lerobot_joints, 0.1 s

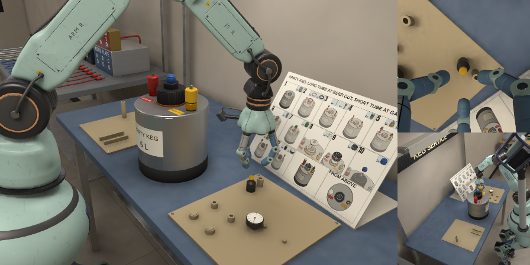R joints 24 28 98 6 45 -38, 447 -202 98, -1 1 -100, 98 18 -1, 42, tips 0 -29 147, 25 14 147, -25 15 147. Torso joints 222. Base. Camera -136 -755 556, 53 73 -43, 81 -59 1
{"j1.pos": 23.6, "j2.pos": 28.3, "j3.pos": 98.4, "j4.pos": 6.1, "j5.pos": 44.9, "j6.pos": -38.1, "grip.pos": 29, "thumb_x.pos": 0.0, "thumb_y.pos": -29.0, "thumb_z.pos": 146.8, "index_x.pos": 25.0, "index_y.pos": 14.2, "index_z.pos": 146.8, "middle_x.pos": -25.1, "middle_y.pos": 14.6, "middle_z.pos": 146.8, "t1.pos": 222.0, "forward.pos": 0.0, "left.pos": 0.0, "turn_left.pos": 0.0}

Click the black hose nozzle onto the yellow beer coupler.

{"j1.pos": 23.5, "j2.pos": 30.6, "j3.pos": 99.3, "j4.pos": 6.5, "j5.pos": 41.2, "j6.pos": -38.5, "grip.pos": 29, "thumb_x.pos": 0.0, "thumb_y.pos": -29.0, "thumb_z.pos": 146.8, "index_x.pos": 25.3, "index_y.pos": 14.3, "index_z.pos": 146.8, "middle_x.pos": -25.6, "middle_y.pos": 15.0, "middle_z.pos": 146.4, "t1.pos": 222.0, "forward.pos": 0.0, "left.pos": 0.0, "turn_left.pos": 0.0}
